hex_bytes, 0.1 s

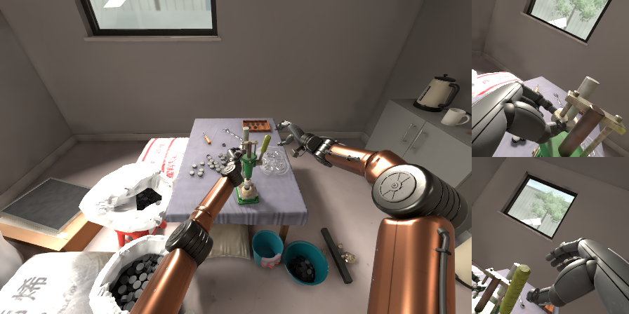R 171 416 671, -54 64 54, -10 -69 72, 50, tips 12 8 105, 18 71 105, 3 71 105, -10 72 102. L 27 550 758, 64 23 74, 76 0 -65, 6, tips 13 -26 104, 13 -51 104, 6 -36 57, -8 -34 51. Camera 880, 0 61 79, 100 0 0

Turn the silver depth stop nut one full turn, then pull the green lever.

7FD8007FE8007FF8015EF8008008008008008008008008008008008007FA80380A755800827FFF7FB8268167F87D9818800800800800800800
